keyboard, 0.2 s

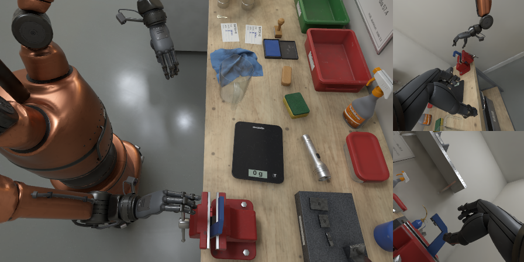R -23 618 150, 89 44 -10, 45 -89 8, 54, tips 13 9 105, 17 86 105, 4 66 105, -10 66 102. L -97 565 540, 5 99 -14, -41 15 90, 69, tips 13 1 105, 17 -82 107, 3 -80 105, -10 -80 102. Camera 822, 0 87 50, 100 0 0

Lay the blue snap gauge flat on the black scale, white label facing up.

R> d3 f5 s5 i3 q3 l7 x4 thumb 0 1 0 L> a2 r5 s2 k4 e6 l1 x6 thumb 0 3 0 ring 0 1 0
